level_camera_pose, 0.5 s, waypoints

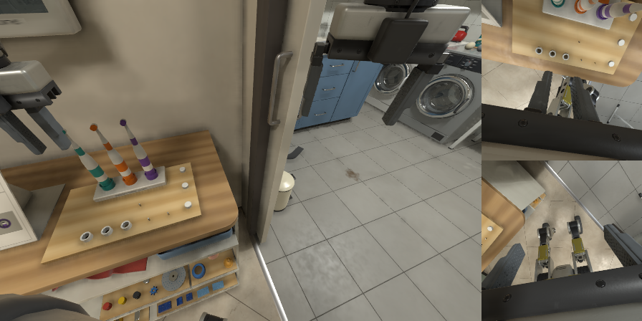R 162 134 245, 0 100 0, 98 0 -22, 110. L -331 194 239, 0 100 0, 95 0 33, 27. Base. Camera 1303, 0 70 71, 100 0 0
R541533311500600500598500478110 L417548310500600500595500533027 B500500500

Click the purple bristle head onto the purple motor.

done
